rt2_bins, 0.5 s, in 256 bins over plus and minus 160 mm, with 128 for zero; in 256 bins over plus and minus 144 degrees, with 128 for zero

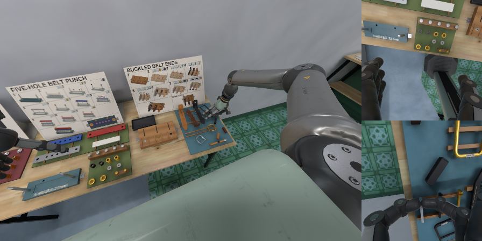R 532 -471 18, 0 15 -99, 8 99 15, 0, tips 0 -11 128, 23 98 133, 0 6 130, -23 98 134. L 400 338 347, 0 0 -100, 0 -100 0, 126, tips 0 76 145, 23 -74 147, 0 -74 147, -23 -74 147. Base. Head -22 54. Camera 122 -28 707, 54 -22 -81, -37 -93 0

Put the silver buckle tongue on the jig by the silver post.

0 129 141 149 128 128 128 255 128 129 128 128 119 133 128 128 129 128 121 132 128 128 128 128 128 128 0 128 128 128 128 128 128 128 128 128 128 128 128 128 128 128 128 128
